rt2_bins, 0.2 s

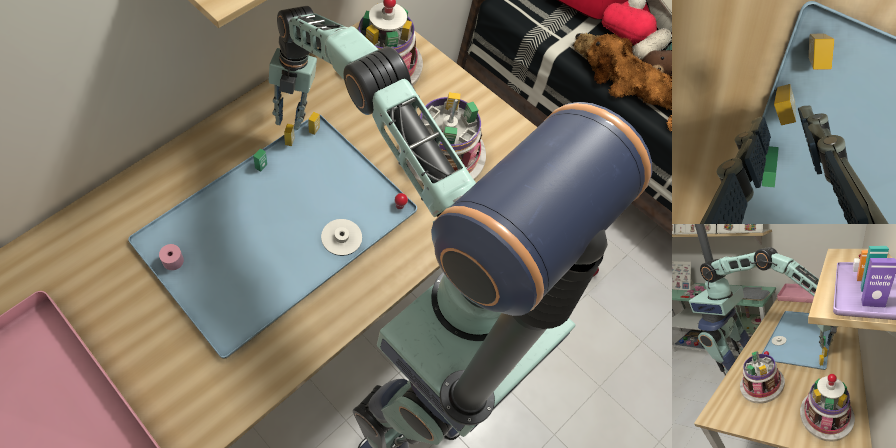R 683 -101 97, -1 14 -99, -82 -57 -7, 34. Base. Camera -136 499 1374, 36 -34 -87, -66 -75 2

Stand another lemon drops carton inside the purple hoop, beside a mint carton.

0 128 128 117 128 128 128 192 128 128 128
